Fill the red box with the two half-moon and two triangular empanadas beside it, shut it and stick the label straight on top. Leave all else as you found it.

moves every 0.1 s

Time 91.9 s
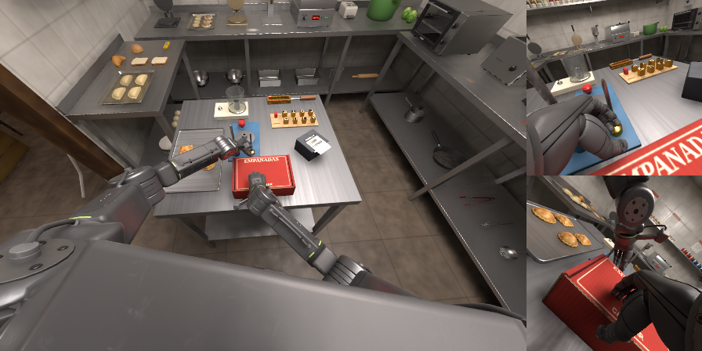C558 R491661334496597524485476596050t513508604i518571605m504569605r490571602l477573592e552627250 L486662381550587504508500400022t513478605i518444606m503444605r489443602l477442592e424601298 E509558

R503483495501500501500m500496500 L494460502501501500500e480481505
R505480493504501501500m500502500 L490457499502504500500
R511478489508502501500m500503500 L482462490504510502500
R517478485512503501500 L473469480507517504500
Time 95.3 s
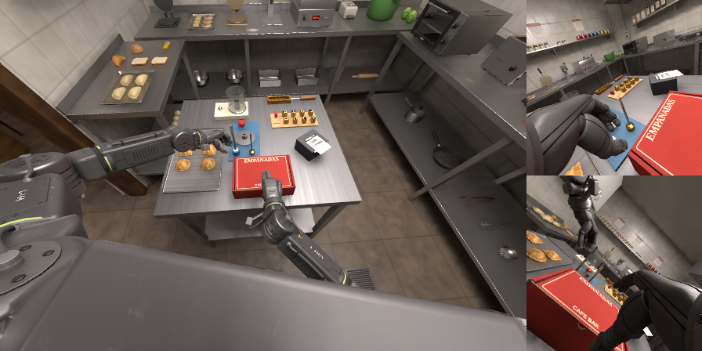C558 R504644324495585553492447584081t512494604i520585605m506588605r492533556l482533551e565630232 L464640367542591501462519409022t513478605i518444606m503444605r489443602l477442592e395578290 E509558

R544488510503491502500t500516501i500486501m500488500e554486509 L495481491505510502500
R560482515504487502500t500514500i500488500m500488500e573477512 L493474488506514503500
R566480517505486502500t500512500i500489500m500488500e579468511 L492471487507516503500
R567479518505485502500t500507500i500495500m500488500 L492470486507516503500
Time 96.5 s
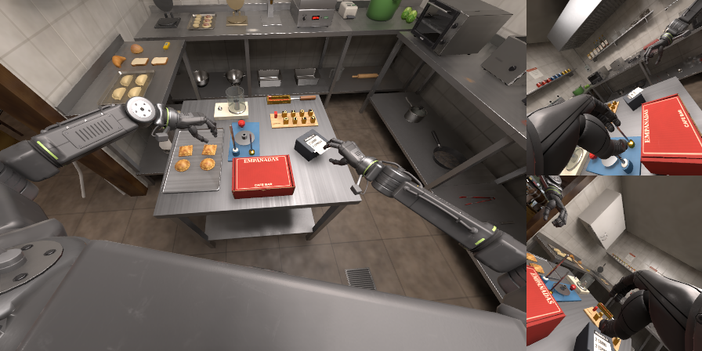C558 R559625347463575555461434564037t513516604i520565605m506565605r492533555l483533550e620589246 L455614356533594503422529445022t513478605i518444606m503444605r489443602l477442592e384568280 E509558

R541466548505486502500 L490471487507516503500
R537465551504486502500 L490471487507516503500
R534465552504486502500 L490471487507516503500
R534466553504485502500 L490471487507516503500
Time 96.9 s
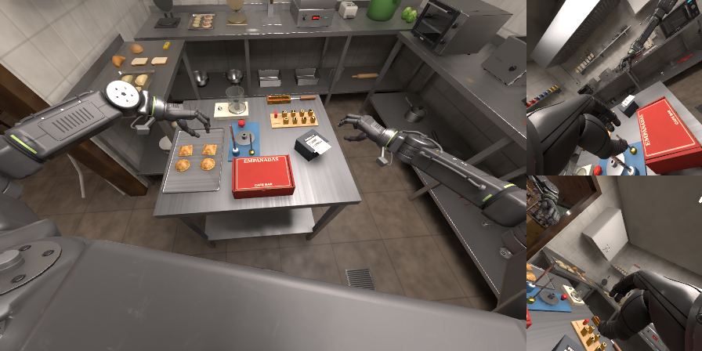C558 R573613366450570550452429552040t513513604i520566605m506565605r492533556l482533550e619576262 L451603351530595506411530465022t513478605i518444606m503444605r489443602l477442592e382565278 E509558

R531468550505486501500 L490472487506515503500
R522476535503491501500 L493481490504511502500
R511486517502496500500 L496489494
hold
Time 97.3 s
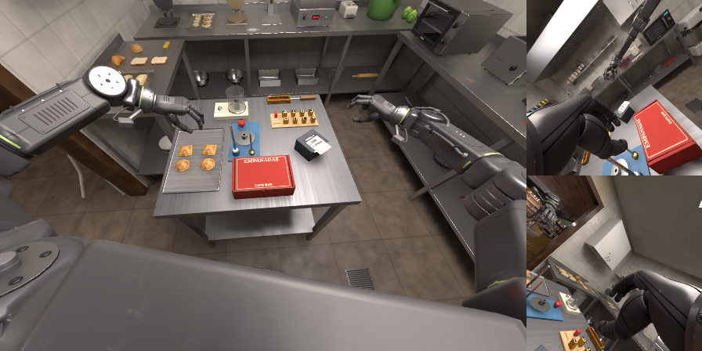C558 R580606377444568547448427544040t513513604i520566605m506565605r492533556l482533550e608573277 L449597349528596507407529477022t513478605i518444606m503444605r489443602l477442592e381563276 E509558

hold
hold
hold
hold
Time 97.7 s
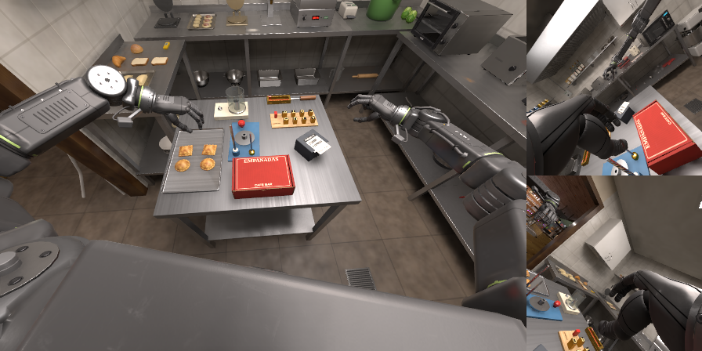C558 R580605377444568547448427544040t513513604i520566605m506565605r492533556l482533550e608573278 L449597349529596507407529477022t513478605i518444606m503444605r489443602l477442592e381563277 E509558

L500500500
R499500499 L499501501
R499500499
hold
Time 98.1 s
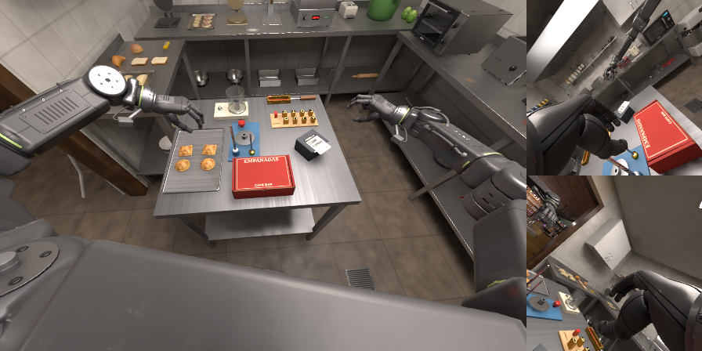C558 R580606377444568547448427544040t513513604i520566605m506565605r492533556l482533550e608573278 L449597349529596506407529477022t513478605i518444606m503444605r489443602l477442592e381563277 E509558

hold
hold
Lt506497500i500494500m500498501
Lt527485496i501479500m500485504r500493502l499498500
Lt541469485i503456492m500457501r499476502l497490499
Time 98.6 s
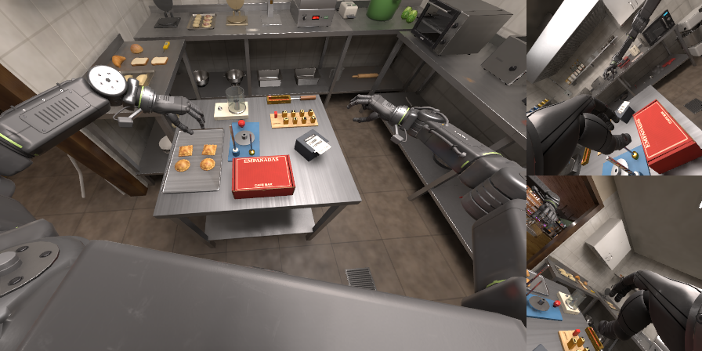C558 R580606378444568547448427544040t513513604i520566605m506565605r492533556l482533550e608573278 L449597349529596506407529477026t529471604i518430606m503435608r489439603l477441592e381563277 E509558

Lt537455471i504449481m501444491r497453493l492474494
Lt513450463i503461480m501450482r496445479l492466487
Lt494462470l493469484
Lt488480485i501493494m500487490l497482488
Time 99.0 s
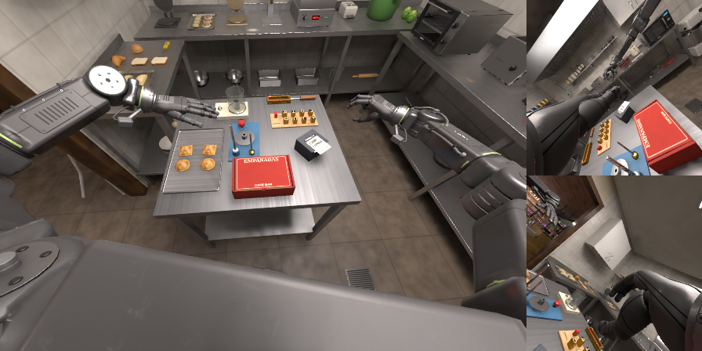C558 R580606378444568547448427544040t513513604i520566605m506565605r492533556l482533550e608573278 L449597349529596506407529477024t553418565i522383586m504378593r485382586l468404579e381563277 E509558

Lt491493495i500498497m500492492r500494494l499493494
Lt495497499m500494494l499495495
R500500498 L500501499l499496496
R500505498e497509502 L500505499i500497497r500499499e501503502
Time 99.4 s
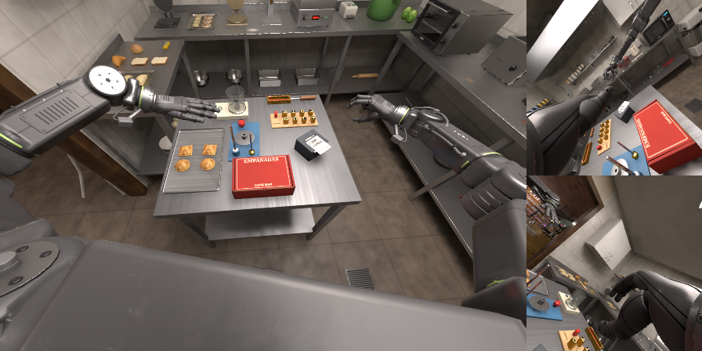C558 R580606378444568547448427544040t513513604i520566605m506565605r492533556l482533550e608573278 L449597349529596506407529477023t547413563i522384587m503371586r485379582l466397572e381563277 E509558

R500511498e497515502 L500511499l500499498e501509502
R500518498e497521503 L500517499t500500499l500500499e501517502
R500523499e496524504 L500524499t501500499i501498497e501522502
R500527499e495527504 L501528499t500500499i501498497e501525502
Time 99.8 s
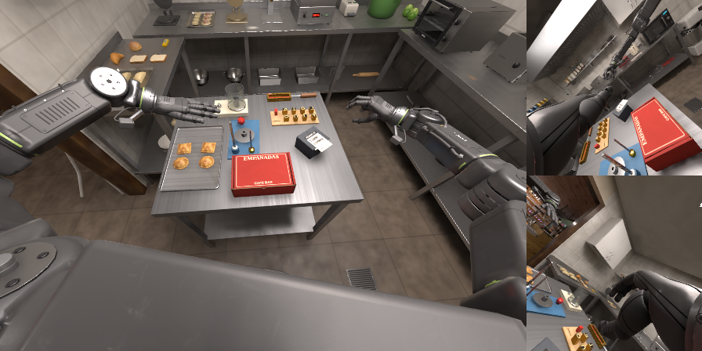C558 R580607378444568547448427544040t513513604i520566605m506565605r492533556l482533550e607573278 L449598349529596506407529477024t547413562i522381584m503371586r485378582l467398573e381562277 E509558

R500526499e496526504 L501527498l500501501e501526502
R500525498e497526503 L500525498i500497496e501526502
R500523498e498524503 L500523498l500498497e501525502
R500523498e498525502 L500523498e501525502
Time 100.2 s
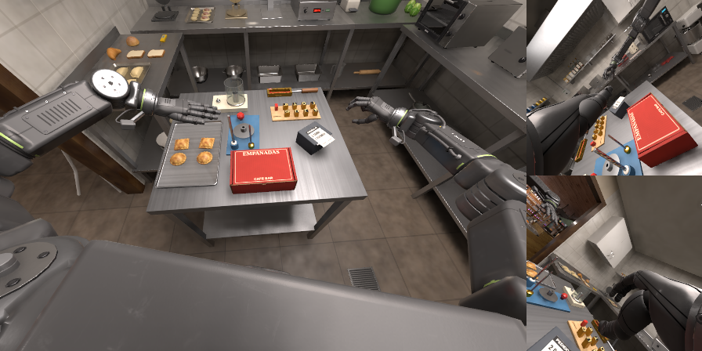C558 R580607378444568547448427544040t513513604i520566605m506565605r492533556l482533550e607574278 L449599349529596506407529477024t546413562i522381583m503371586r485378582l467399575e381562277 E509558

R500524498e497526503 L500524499e501526502
R500523498e498524503 L500523499e501525502
R500522498e498524502 L500523499e501525502
R500522498e498523503 L500522499e501524502
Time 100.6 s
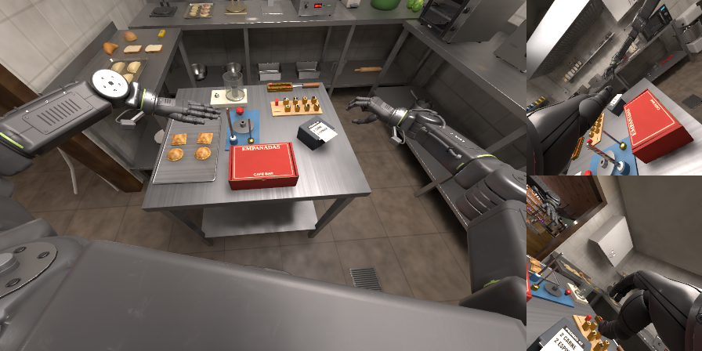C558 R580608378444568547448427544040t513513604i520566605m506565605r492533556l482533550e607574278 L449599349529596506407529477024t546413562i522381583m503371586r485378582l467398574e381562277 E509558

R500521498e498523502 L500521498l500501501e501524502
R500521498e498523503 L501521498l499498498e501523502
R499522498e497523503 L501522498e500524502
R500521498e497522503 L500521499e501523503
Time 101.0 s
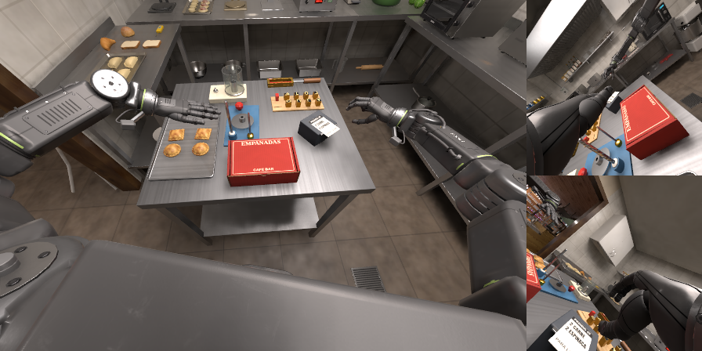C558 R580608378444568547448427544040t513513604i520566605m506565605r492533556l482533550e607574278 L449599349529596507407529477024t546413562i522381583m503371586r485378582l467397572e381562277 E509558

R500519499e497521503 L500520499l500500499e501521502
R500518499e498520503 L500519499l500500499e501521502
R500519498e499521502 L500519499e501521502
R500520498e499522502 L500520499l500501500e501522502
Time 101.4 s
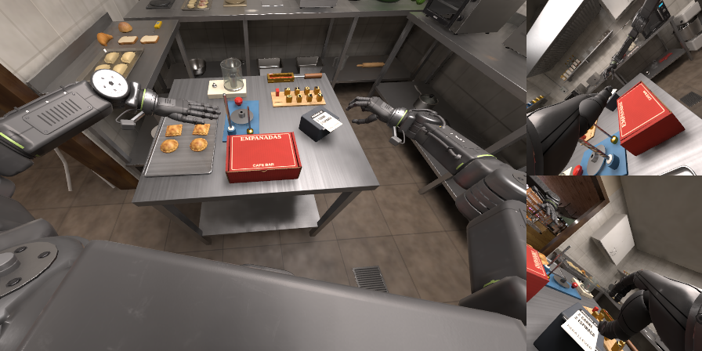C558 R580608378444568547448427544040t513513604i520566605m506565605r492533556l482533550e607574279 L449599349529596506407529477025t546413562i522381583m503371586r485378582l467399574e382562277 E509558

R500521498e498523502 L500521499l500498498e501523502
R500521499e498522503 L501521499i500498498e501523502
R500523499e497524503 L501523499i500498497e501525502
R500523498e498525503 L500523498i500498498l500500499e501525502
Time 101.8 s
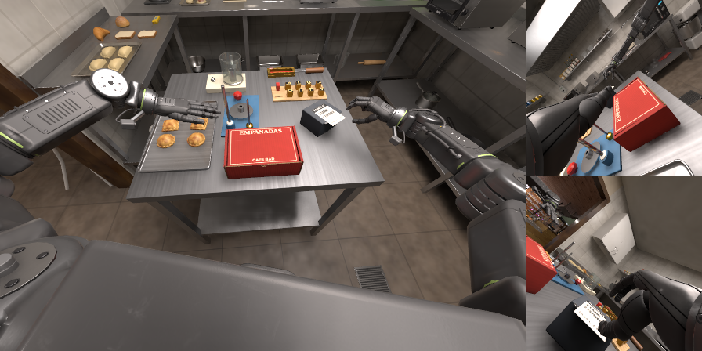C558 R580607378444568547448427544040t513513604i520566605m506565605r492533556l482533550e607575279 L449599349529596507407529477025t546413562i522380582m503371586r485378582l467397572e382563277 E509558

R500522498e498524502 L500522498i500498497l500500499e501524501
R500520498e498522502 L500521498i500498498e501523501
R500519498e498521502 L500519499e501521502
R500516498e499519502 L500516499i500501501e501520502
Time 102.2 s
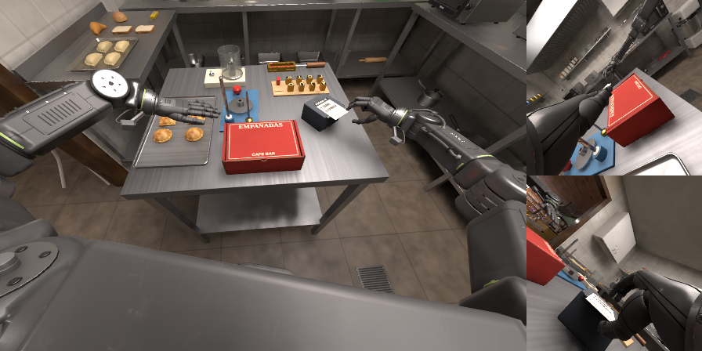C558 R580607378444568547448427544040t513513604i520566605m506565605r492533556l482533550e607574279 L449599349529596507407529477026t546413562i522378580m503371586r485378582l467397571e381562277 E509558

R499510499e501515501 L500510499e501517502
Re501508502
hold
hold
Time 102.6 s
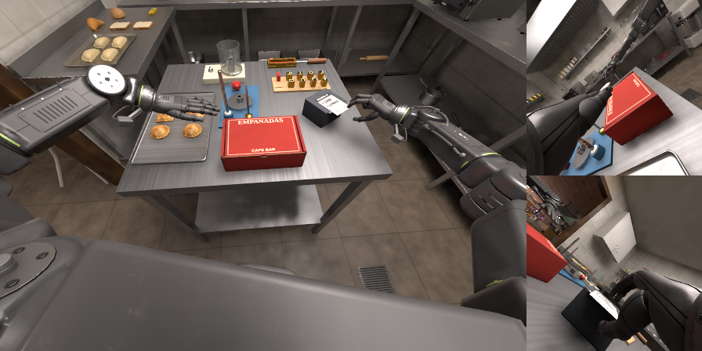C558 R580605378444568547448427544040t513513604i520566605m506565605r492533556l482533550e607574278 L449597349529596507407529477025t546413562i522379581m503371586r485378582l467397571e381562277 E509558

R500500498
hold
hold
R493503502500501500500t500505500i500495500m500495500
R487506506500502500500
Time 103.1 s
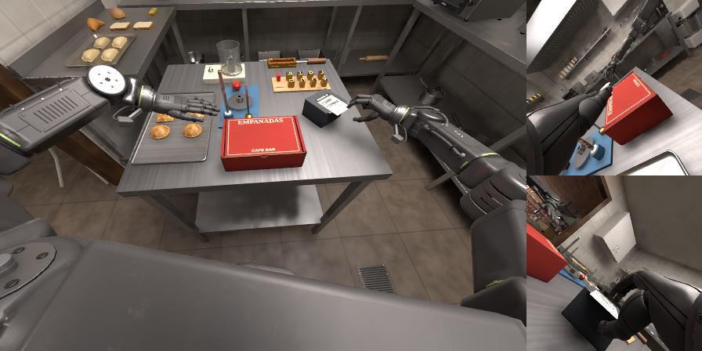C558 R580605378444568547448427544039t513513604i520565605m506565605r492533556l482533550e607574278 L449597349529596506407529477025t546413562i522379581m503371586r485378582l467397571e381563277 E509558

R483506510i500495500m500495500
R485504513t500504500i500495500m500495500
R487501513i500495500m500495500
R489500512t500503500i500495500m500495500
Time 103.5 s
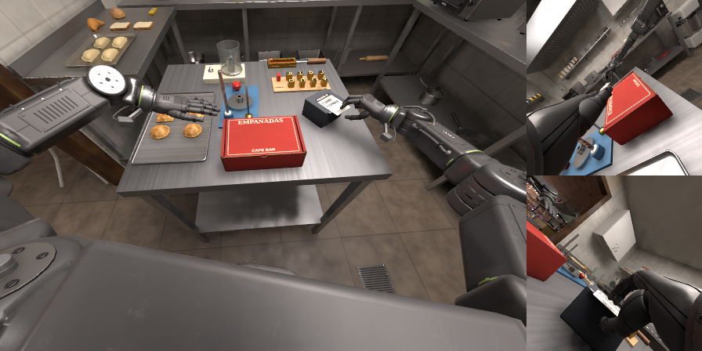C558 R575607382445568548449427545027t513519604i520559605m506558605r492533556l482533550e603575282 L449597349529596506407529477025t546413562i522379581m503371586r485378582l467397571e381563277 E509558

R492500509t500503500i500495500m500495500
R495500505t500503500i500495500m500495500
R497499502t500503500i500495500m500495500
Rt500504500i500495500m500495500
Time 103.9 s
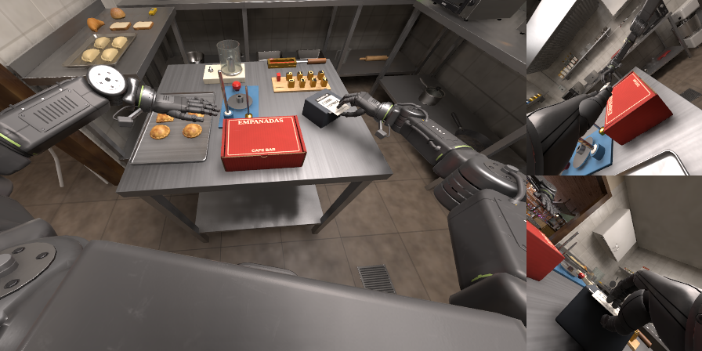C558 R572608385445568548449427545017t513523604i520552605m506551605r492533556l482533550e599575285 L449597349529596506407529477025t546413562i522379581m503371586r485378582l467397571e381562277 E509558

Rt500504500i500495500m500495500
Rt500504500i500495500m500495500
Rt500504500i500494500m500495500
Rt500504500i500494500m500500499
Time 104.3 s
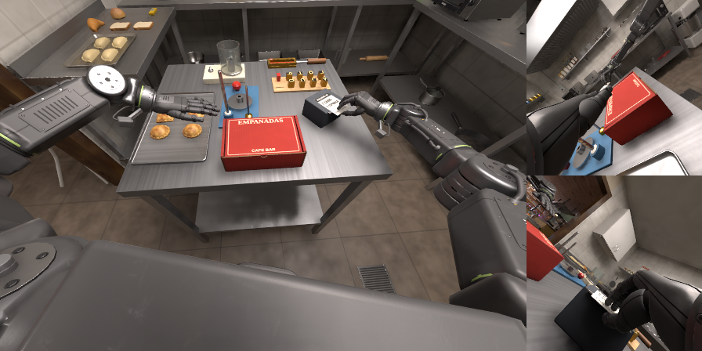C558 R572607385445568548449427545009t513526605i520546606m506547606r492533556l482533550e599575285 L449597349529596507407529477025t546413562i522379581m503371586r485378582l467397571e381563277 E509558

Rt500505500i500499499m500500499
Rt500504499i499497498m499496498
Rt501508497i499495497m499494498r500501498l500500498
Ri499494498r500500497
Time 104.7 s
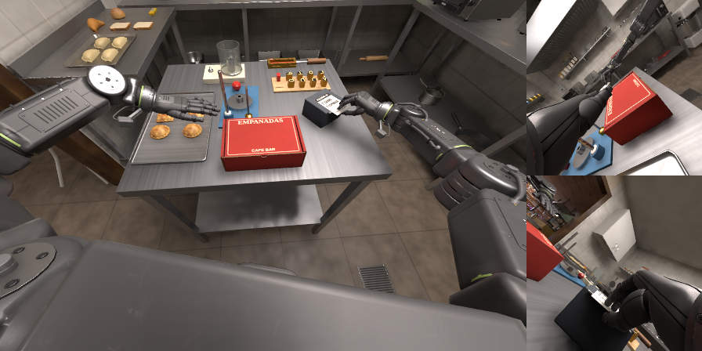C558 R572607385445568548449427545007t513527605i520545605m505547605r492533556l482533550e599575285 L449597349529596507407529477025t546413562i522379581m503371586r485378582l467397571e381563277 E509558

Rt501507498
Rr500500498l501500498
Rr500500498
Rt501507498l500501498
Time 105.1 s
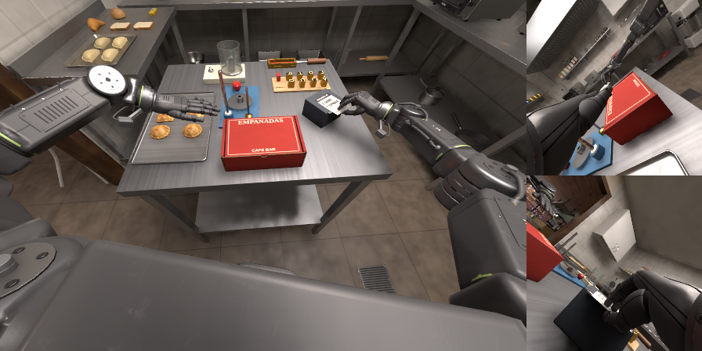C558 R572607385445568548449427545004t513528604i520544605m505546605r492534552l483533547e599575285 L449597349529596507407529477025t546413562i522379581m503371586r485378582l467397571e382563277 E509558

R500498499t501508498i499495498m500494498r500500498
R500493499t501510497r500500498l500500498
R500483499i498494498m500493497r500500498l500501498
R500470498i498493497r500501498
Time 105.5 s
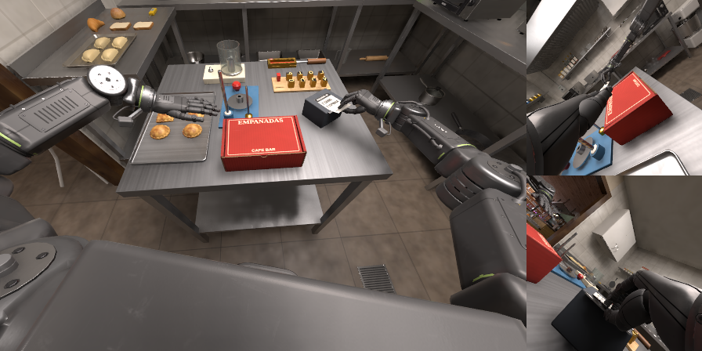C558 R572605385445568548449427545000t513532603i520543605m505543604r492533550l482533545e600574285 L449597349529596506407529477025t546413562i522379581m503371586r485378582l467397571e381563277 E509558

R494459498500502500500i498493497l500501498
R485452498501504501500r500501499
R472452498502508501500i499495499r500501499l500501499 L501499498
R458457498502511502500t501507498
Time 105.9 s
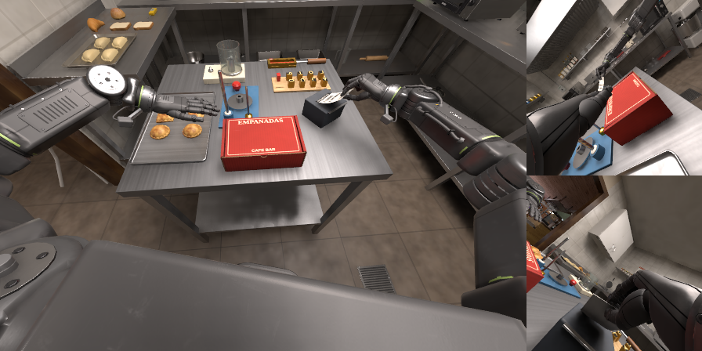C558 R568591386447568551451426547000t513532603i519541604m505542604r492535548l482535543e607567281 L449597349529596507407529477025t546413562i522379581m503371586r485378582l467397571e381563277 E509558

R448466493502513502500r499501499
R442475485503514502500m499496499
R441484475503515501500
R441492467503515501500
